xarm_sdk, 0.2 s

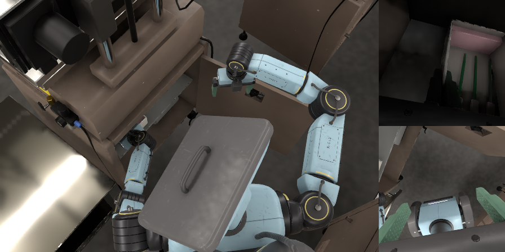R 484 -117 819, 0 0 -100, 0 -100 0, 110. L 543 323 439, 56 55 -62, 71 -70 1, 4. Camera -146 138 1995, 40 -7 -91, -12 -99 3
right.set_servo_cartesian([484.1, -117.5, 818.5, -180.0, 0.0, 0.0])
right.set_gripper_position(850)
left.set_servo_cartesian([542.8, 323.0, 439.0, 179.0, -52.0, 46.0])
left.set_gripper_position(30)

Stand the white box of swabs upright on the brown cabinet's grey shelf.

left.set_servo_cartesian([542.9, 323.1, 439.1, 178.9, -51.5, 46.1])
left.set_gripper_position(324)
